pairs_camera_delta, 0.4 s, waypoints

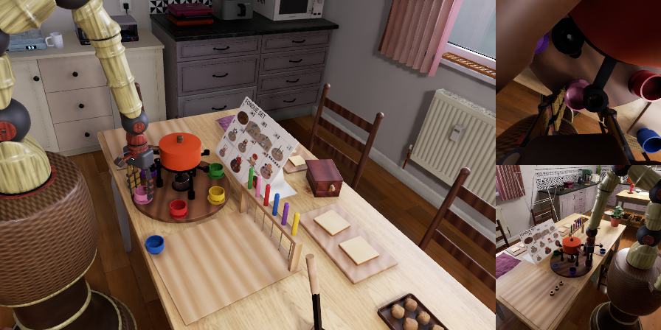R -374 91 1336, -8 82 57, 86 35 -38, 54. Base. Camera 927, 7 -82 -57

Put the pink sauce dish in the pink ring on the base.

position x=+0 y=+1 z=+0 rotation rx=+0.4 ry=-0.5 rz=-0.3 grip=+13 | base forward=+0 left=+0 turn_left=+0.0
